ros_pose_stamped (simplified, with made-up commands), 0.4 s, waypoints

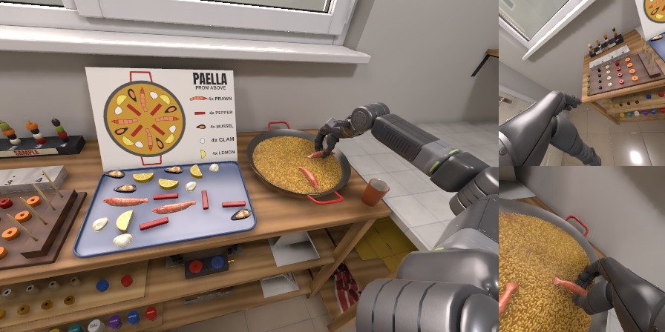R 429 -678 49, 0 0 -100, 92 -39 0, 13, tips 16 32 125, 24 60 125, 7 59 125, -10 43 56, -22 41 51. L 443 398 241, 0 0 -100, -100 0 0, 96, tips 15 12 123, 21 -106 124, 4 -106 125, -13 -107 122, -28 -104 102. Base. Head -39 34. Camera 138 -57 482, 56 -52 -65, -62 -78 10
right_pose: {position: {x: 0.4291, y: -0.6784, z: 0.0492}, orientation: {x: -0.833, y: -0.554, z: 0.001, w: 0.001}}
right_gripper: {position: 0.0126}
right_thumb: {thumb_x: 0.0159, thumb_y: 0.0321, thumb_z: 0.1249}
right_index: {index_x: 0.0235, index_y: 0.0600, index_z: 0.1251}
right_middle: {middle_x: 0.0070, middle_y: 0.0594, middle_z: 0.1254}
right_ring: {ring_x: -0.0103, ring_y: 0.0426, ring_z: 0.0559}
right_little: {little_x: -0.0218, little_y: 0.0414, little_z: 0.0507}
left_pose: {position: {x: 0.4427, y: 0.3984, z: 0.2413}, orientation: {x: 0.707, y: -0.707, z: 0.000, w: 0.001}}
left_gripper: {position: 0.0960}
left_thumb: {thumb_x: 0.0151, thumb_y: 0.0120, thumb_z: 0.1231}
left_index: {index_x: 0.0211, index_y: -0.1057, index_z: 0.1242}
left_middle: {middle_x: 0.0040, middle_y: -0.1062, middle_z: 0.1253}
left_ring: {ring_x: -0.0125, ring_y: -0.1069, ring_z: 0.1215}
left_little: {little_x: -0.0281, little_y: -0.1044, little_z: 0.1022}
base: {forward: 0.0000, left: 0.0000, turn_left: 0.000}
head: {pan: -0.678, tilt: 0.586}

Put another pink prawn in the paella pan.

right_pose: {position: {x: 0.4288, y: -0.6785, z: 0.0429}, orientation: {x: -0.833, y: -0.554, z: 0.000, w: 0.000}}
right_gripper: {position: 0.0143}
right_thumb: {thumb_x: 0.0155, thumb_y: 0.0309, thumb_z: 0.1250}
right_index: {index_x: 0.0233, index_y: 0.0612, index_z: 0.1253}
right_middle: {middle_x: 0.0068, middle_y: 0.0607, middle_z: 0.1255}
right_ring: {ring_x: -0.0105, ring_y: 0.0429, ring_z: 0.0558}
right_little: {little_x: -0.0214, little_y: 0.0414, little_z: 0.0506}
left_pose: {position: {x: 0.4430, y: 0.3987, z: 0.2411}, orientation: {x: 0.707, y: -0.707, z: 0.000, w: 0.001}}
base: {forward: -0.0005, left: 0.0011, turn_left: 0.001}
head: {pan: -0.675, tilt: 0.586}
